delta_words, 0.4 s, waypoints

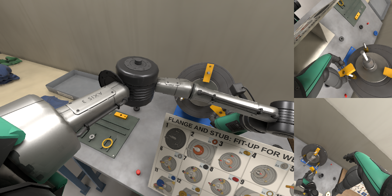R 336 -27 266, 0 100 0, 43 0 90, 96, tips 15 -12 123, 21 106 124, 4 106 125, -13 107 122, -28 104 102. L 282 365 336, 36 41 84, 64 -76 10, 20, tips 16 -32 123, 24 -67 125, 6 -66 125, -10 -43 55, -22 -42 51. Base. Head 26 39. Camera 566, -1 65 76, 100 1 0

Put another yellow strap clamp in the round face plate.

R left 1 up 1 L right 3 down 5 away 8 cw 1 close 15t503472488i497516495m499515494r500501501l500500500
